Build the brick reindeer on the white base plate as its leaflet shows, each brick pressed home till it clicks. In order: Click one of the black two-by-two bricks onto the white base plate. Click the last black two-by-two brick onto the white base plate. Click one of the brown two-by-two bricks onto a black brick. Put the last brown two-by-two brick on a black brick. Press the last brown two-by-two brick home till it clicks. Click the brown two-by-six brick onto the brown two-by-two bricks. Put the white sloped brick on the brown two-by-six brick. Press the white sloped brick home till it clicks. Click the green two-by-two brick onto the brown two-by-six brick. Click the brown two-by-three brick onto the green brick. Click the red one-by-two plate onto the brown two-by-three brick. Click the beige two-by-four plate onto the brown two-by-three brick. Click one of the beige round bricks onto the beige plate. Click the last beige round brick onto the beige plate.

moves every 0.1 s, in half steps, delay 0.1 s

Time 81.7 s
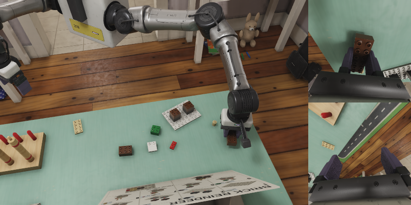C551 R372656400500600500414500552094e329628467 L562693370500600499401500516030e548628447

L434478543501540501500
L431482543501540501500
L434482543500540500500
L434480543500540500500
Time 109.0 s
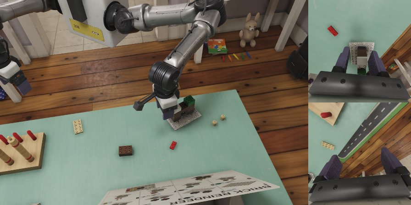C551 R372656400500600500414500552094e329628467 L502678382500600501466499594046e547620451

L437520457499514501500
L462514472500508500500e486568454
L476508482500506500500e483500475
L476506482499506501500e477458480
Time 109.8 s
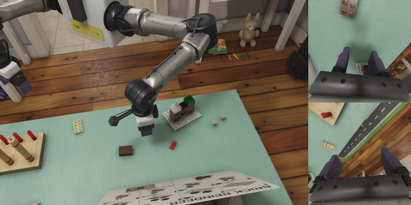C551 R372656400500600500414500552094e329628467 L485684370500600501479499598046e538629432

L427524445499516501500
L424530445499518501500
L436534455499514501500
L456536472500510500500
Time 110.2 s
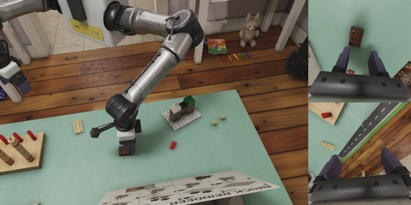C551 R372656400500600500414500552094e329628467 L470689359500600500490500600046e522618421

L478528485
hold
L501502499
hold
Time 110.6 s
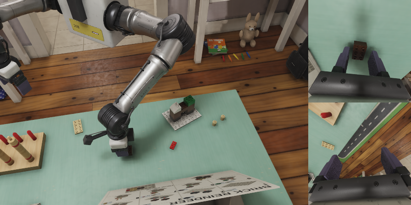C551 R372656400500600500414500552094e329628467 L465694356500600501493499600046e514618415

hold
L500514500
L500528500
L500534500
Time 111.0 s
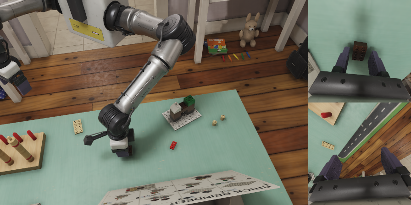C551 R372656400500600500414500552094e329628467 L466696356500600500493500600046e514618415

L500528500
L500516500
hold
hold
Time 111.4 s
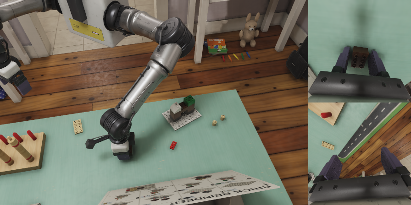C551 R372656400500600500414500552094e329628467 L466700356500600500493500600046e513620414

L500500500500500500460
L500500500500500500460
L500500500500500500460
hold
L500500500500500500460
L500500500500500500464
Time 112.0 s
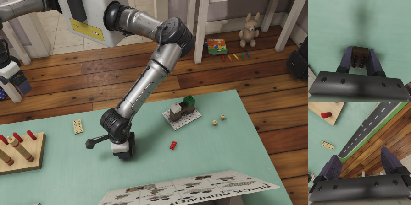C551 R372656400500600500414500552094e329628467 L466700356500600500493500600031e513620414

hold
hold
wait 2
L504478502500498500500
L511452506
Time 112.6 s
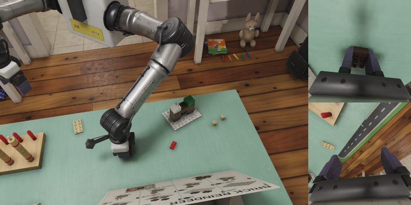C551 R372656400500600500414500552094e329628467 L466700356500600500493500600030e513620414

L527432519500494500500
L549430534500490500500
L569438548500486500500
L578456554501484499500
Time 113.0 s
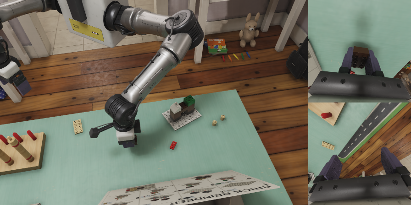C551 R372656400500600500414500552094e329628467 L473686361499600500488500599030e521618420

L565474549501484499500
L549484537501488499500e557556540
L541490528501490499500e546562531
L540490526501492499500e537548529
